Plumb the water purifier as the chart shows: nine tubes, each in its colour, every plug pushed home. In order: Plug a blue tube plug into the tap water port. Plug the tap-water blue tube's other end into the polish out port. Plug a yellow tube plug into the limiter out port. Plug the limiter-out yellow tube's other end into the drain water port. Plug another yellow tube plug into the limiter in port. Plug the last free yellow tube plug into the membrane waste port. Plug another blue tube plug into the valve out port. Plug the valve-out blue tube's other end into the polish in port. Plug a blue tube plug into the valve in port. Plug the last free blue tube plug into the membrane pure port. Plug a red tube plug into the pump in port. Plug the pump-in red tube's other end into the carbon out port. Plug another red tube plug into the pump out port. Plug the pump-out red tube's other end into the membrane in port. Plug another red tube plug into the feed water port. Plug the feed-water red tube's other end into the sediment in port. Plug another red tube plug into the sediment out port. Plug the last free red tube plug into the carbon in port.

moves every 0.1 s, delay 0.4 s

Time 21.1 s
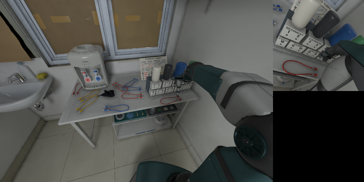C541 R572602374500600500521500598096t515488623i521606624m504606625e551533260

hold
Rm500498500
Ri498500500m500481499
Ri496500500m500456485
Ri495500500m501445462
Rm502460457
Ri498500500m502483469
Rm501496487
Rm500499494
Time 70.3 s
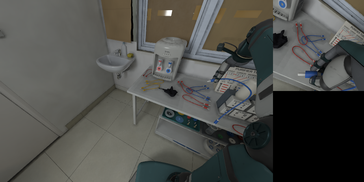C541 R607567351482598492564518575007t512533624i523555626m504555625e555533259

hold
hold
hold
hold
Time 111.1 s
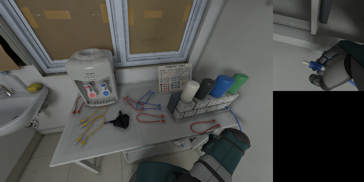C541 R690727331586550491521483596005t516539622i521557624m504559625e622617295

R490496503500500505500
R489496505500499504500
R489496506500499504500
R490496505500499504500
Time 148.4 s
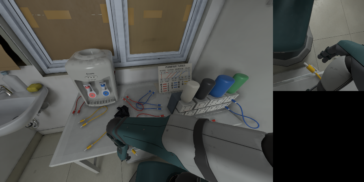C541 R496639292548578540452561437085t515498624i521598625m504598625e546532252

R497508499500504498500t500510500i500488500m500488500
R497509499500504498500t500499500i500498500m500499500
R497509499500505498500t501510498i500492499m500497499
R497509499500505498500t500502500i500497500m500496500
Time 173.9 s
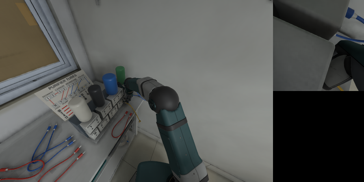C541 R476649384451583471550553568007t513536624i522559626m504557626e524556304

R496499501
R499499500
R503500498500501500500
R503500498500501500500
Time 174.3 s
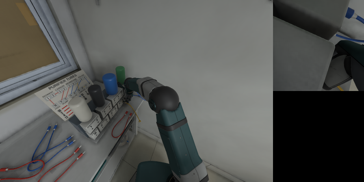C541 R476649384451583471550553568007t513536624i522559626m504557626e524556304

hold
hold
R500499500 B500500500
hold
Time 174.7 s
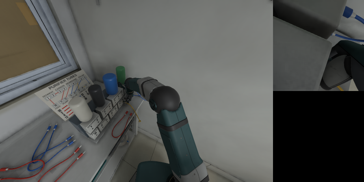C542 R477649384451583472551553568007t515536624i522559626m504557625e525555303

hold
hold
hold
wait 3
Rt503524490
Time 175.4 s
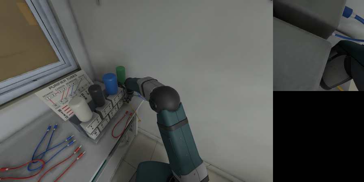C542 R477649384451583472551553568007t515536624i522559626m504557625e525555303

R501500499t502515494i498489495m500496497
R502500499t501500499i499501498m500505499
Rt500491501i500508500m500510500
R502500499t500489501i499509500m500510500
Rt500490501i499508501
Rt500496500i499503500
hold
R501498501
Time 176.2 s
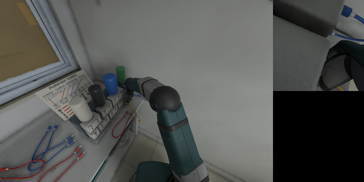C541 R477649384451583472551553568018t515531624i522564625m504564625e525555303

R504492503500501500500
R509486503500500500500t500499500i500501500m500501500
R519480494498495498500
R528477483496488495500
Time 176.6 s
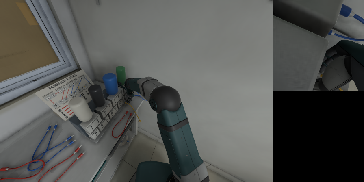C541 R477649384451583472551553568028t515525624i521568625m504568625e525555303

R534478472494482494500
R536481466493478494500
R537482463492476494500
R538483461491476495500
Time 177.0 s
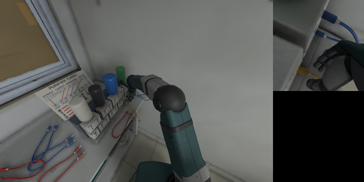C542 R483643382455583468549553569030t515525624i521569625m504569625e527553301

R539483460490476496500
R539484460490476497500
R539486460490475498500
R537492462491473500500
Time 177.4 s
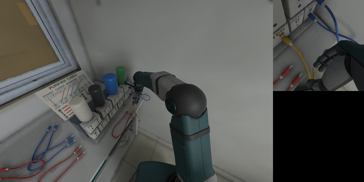C541 R499634367475582449530557577030t515524624i521569625m504569625e534545293

R530510468497470502500
R521530476503467503500
R511546487508467504500
R503555496512469503500
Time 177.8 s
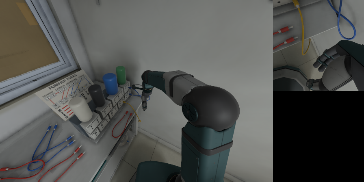C541 R517628349499575434504566575030t515524624i521569625m504569625e540539283

R500559499514470502500
R500559498516470501500
R500559498516471500500
R499560498517472499500
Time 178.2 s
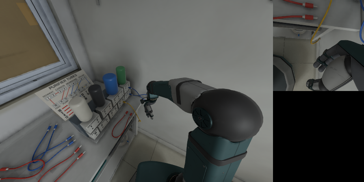C541 R526643342525580445466561572030t515524624i521569625m504569625e543537277

R499561499517472498500
R499560498518472496500
R497559500520473496500
R494556502523474496500
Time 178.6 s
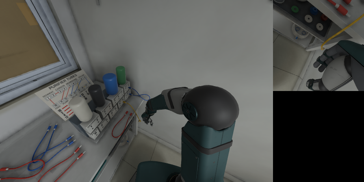C541 R526668342542588479436545562030t515524624i521569625m504569625e540539283

R487549505526477497500
R480540508529480499500
R474531512532483502500
R470525515534485504500
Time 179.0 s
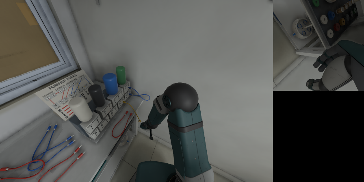C541 R526694344547586521416535542030t515524624i521569625m504569625e534550300

R468522516535487505500
R469520516534489506500
R473517513528492506500
R479513510521494504500
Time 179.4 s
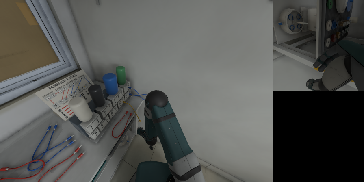C541 R517709350536565567407521529030t515524624i521569625m504569625e523574319

R488507505512497503500
hold
hold
hold
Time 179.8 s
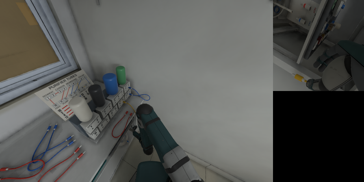C542 R505715358521532592402503521030t515524624i521569625m504569625e513606326

hold
R500501501
R502507509502502503500
R504512519505504507500
R505515528506505510500
R506515533506506510500
